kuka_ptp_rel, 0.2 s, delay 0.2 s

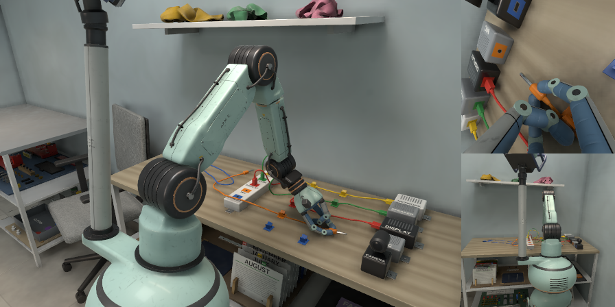R joints 8 35 121 97 -45 159, 373 -238 14, -1 -73 -69, 0 69 -73, 22, tips 0 32 92, 12 0 144, -12 0 144. Torso joints 228. Base. Camera -486 -517 622, 73 57 -37, 60 -80 -3

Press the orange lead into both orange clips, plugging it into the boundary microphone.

PTP_REL {A1 2.63, A2 -0.19, A3 -1.27, A4 0.20, A5 1.10, A6 -3.41}
GRIP(0.6)
SET_thumb({thumb_x 0.0, thumb_y 3.9, thumb_z -5.7})
